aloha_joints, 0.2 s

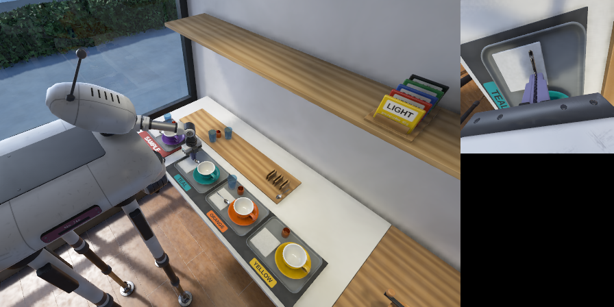R joints -94 102 104 126 89 72 60, 565 212 64, 0 0 -100, 100 -1 0, 3. Torso joints 634. Base. Camera 87 -672 1123, 46 52 -72, 76 -65 1
[-1.633, 1.772, 1.817, 2.196, 1.547, 1.254, 1.048, 0.03, 0.634, 0.000, 0.000, 0.000]

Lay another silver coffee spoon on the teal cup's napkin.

[-1.705, 1.764, 1.861, 2.250, 1.600, 1.224, 1.043, 0.00, 0.634, 0.000, 0.000, 0.000]
